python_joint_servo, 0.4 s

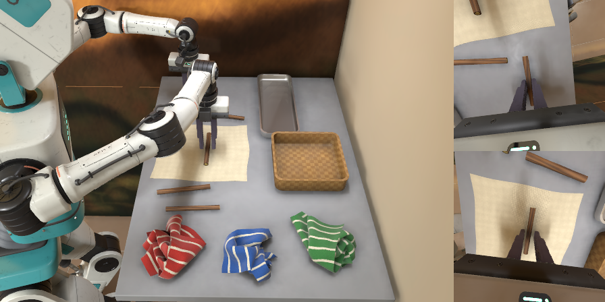R joints 101 -8 -106 54 -71 83 -10, 518 68 28, 0 -1 -100, 94 -35 0, 25. L joints 95 49 -96 79 -86 89 -85, 537 328 16, -1 0 -100, -91 41 1, 15. Torso joints 302. Base. Camera 249 -898 938, 24 69 -68, 95 -32 0
right.servo_j([1.763, -0.141, -1.850, 0.947, -1.241, 1.444, -0.172])
right.gripper.move(0.025)
left.servo_j([1.652, 0.850, -1.671, 1.377, -1.506, 1.548, -1.475])
left.gripper.move(0.015)
torso.move(0.302)
base.move(0.000, 0.000, 0.000)

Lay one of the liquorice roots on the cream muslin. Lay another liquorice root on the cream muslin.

right.servo_j([1.830, -0.105, -1.837, 0.993, -1.194, 1.479, -0.215])
right.gripper.move(0.026)
left.servo_j([1.669, 0.844, -1.664, 1.374, -1.498, 1.570, -1.467])
left.gripper.move(0.010)
